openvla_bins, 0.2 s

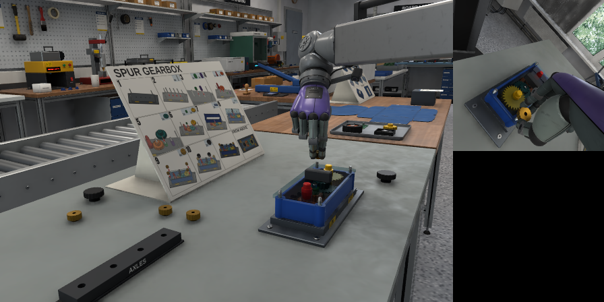R 188 0 772, 2 97 25, -28 25 -93, 16, tips 15 30 122, 24 62 123, 6 62 123, -8 28 65, -17 31 57. Base. Camera 1137, -2 -97 -25

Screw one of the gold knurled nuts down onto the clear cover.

128 130 129 128 128 128 5 128 128 128 128 128 128 128 128 128 128 128 128 128 128 128 128 128 128
